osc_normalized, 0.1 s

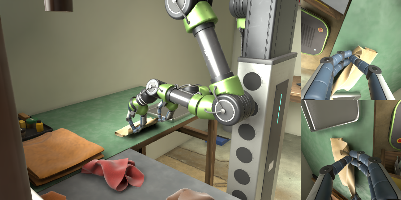R 346 59 54, 53 0 -85, -85 1 -53, 0, tips 0 -5 145, 12 5 147, -12 5 147. L 347 236 54, 24 -1 -97, 90 39 22, 0, tips 0 4 145, 12 -6 147, -12 -7 147. Base. Camera -468 974 534, 66 -68 -30, -72 -69 -1

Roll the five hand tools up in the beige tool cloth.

[-0.005, 0.002, -0.001, 0.000, 0.000, 0.000, 1.00, 0.000, 0.000, 0.000, 0.000, 0.000, 0.000, 0.000, 0.000, 0.000, -0.003, -0.002, 0.002, 0.000, 0.000, 0.000, 1.00, 0.000, 0.000, 0.000, 0.000, 0.000, 0.000, 0.000, 0.000, 0.000, 0.000, 0.000, 0.000]
